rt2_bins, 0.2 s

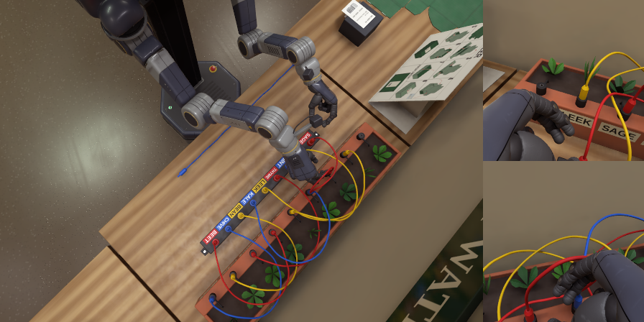R 752 -93 1067, 33 48 -81, 84 -54 2, 23, tips 15 28 125, 24 67 126, 6 65 125, -10 41 64, -21 39 59. L 656 51 1001, 40 -59 -71, -83 -55 -1, 23, tips 15 -28 124, 24 -66 126, 7 -65 125, -10 -40 65, -22 -39 58. Base. Camera 691 -379 1932, -13 16 -98, 71 70 2

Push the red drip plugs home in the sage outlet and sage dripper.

0 98 100 137 107 130 142 197 128 128 128 128 128 128 128 128 128 128 128 129 128 128 128 112 142 151 143 129 115 197 128 128 128 128 128 127 128 128 129 128 128 129 128 128 128 128 128 128
